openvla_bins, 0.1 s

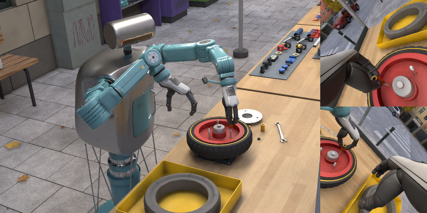R 78 12 1665, 7 89 44, 92 12 -38, 75, tips 15 2 124, 21 92 125, 4 92 125. L 280 56 1791, 7 90 44, -19 -42 89, 11, tips 16 -33 124, 21 -58 125, 4 -59 125. Base. Camera 1020, -8 -90 -44

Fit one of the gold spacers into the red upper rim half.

128 128 128 128 128 128 198 128 128 128 128 128 128 128 128 128 128 130 129 128 128 128 0 128 128 128 128 128 128 128 128 128 128 128 128
